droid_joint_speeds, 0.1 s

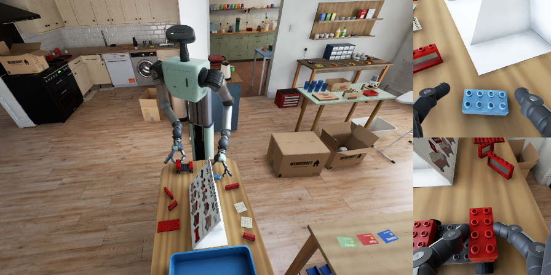R joints -12 14 -57 101 26 -27 88, 382 83 885, 70 43 -57, 56 -83 5, 25, tips 0 -23 144, 23 89 140, 0 20 146, -23 89 140. L joints -46 0 17 106 -6 -4 98, 317 382 847, 81 17 -56, 18 -98 -4, 82, tips 0 51 145, 23 -100 132, 0 -49 147, -23 -98 133. Torso joints 921. Base. Camera 1146 782 1883, -69 -40 -61, -48 88 -3

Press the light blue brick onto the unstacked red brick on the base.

[0.01, -0.01, 0.01, -0.07, -0.02, 0.04, 0.03, 0.92, 0.000, 0.000, 0.000, 0.000, 0.000, 0.000, 0.000, 0.000, 0.000, 0.000, 0.000, 0.000, 0.00, 0.00, 0.00, 0.00, 0.00, 0.00, 0.00, 0.35, 0.000, 0.000, 0.000, 0.000, 0.000, 0.000, 0.000, 0.000, 0.000, 0.000, 0.000, 0.000, 0.000, 0.000, 0.000, 0.00]
